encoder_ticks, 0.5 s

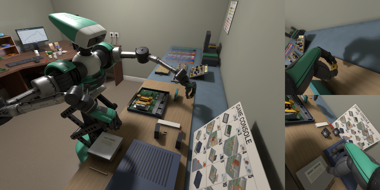R joints 110 105 -87 133 94 -64 5, 398 -324 163, 0 0 -100, 91 42 0, 32, tips 15 23 125, 23 71 126, 6 70 126, -10 40 66, -22 39 60. L joints 105 14 -112 45 70 -74 88, 727 205 66, 1 1 -100, -64 -77 -1, 16, tips 15 -30 124, 24 -60 126, 6 -63 125, -10 -41 58, -21 -40 53. Torso joints 206. Base. Camera 698 -702 644, -29 78 -55, 94 34 -1
3299,3242,1053,3565,3113,1324,2103,32,15,23,125,23,71,126,6,70,126,-10,40,66,-22,39,60,3240,2205,772,2565,2842,1204,3053,16,15,-30,124,24,-60,126,6,-63,125,-10,-41,58,-21,-40,53,206,0,0,2048

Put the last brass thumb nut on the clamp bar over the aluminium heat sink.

3298,3241,1052,3565,3112,1324,2103,32,15,23,125,23,71,126,6,70,126,-10,40,66,-21,39,60,3363,2311,773,2908,2859,1059,3232,1,17,-43,120,23,-52,123,6,-57,122,-11,-42,56,-21,-42,51,206,0,0,2048
